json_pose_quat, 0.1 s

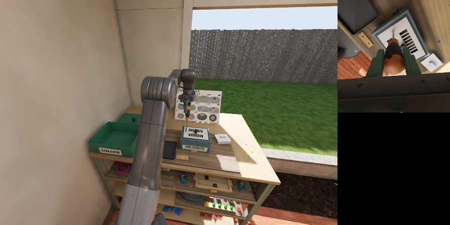R 530 -465 1149, -1 -2 -100, 47 -88 1, 33. Camera -87 -41 1577, 77 -37 -52, -43 -90 0
{"arm": {"position": [0.530, -0.465, 1.149], "rotation": [0.008, 0.971, 0.240, -0.006], "gripper": 0.033}}

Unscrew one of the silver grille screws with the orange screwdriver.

{"arm": {"position": [0.529, -0.464, 1.145], "rotation": [0.006, 0.924, 0.382, -0.004], "gripper": 0.023}}
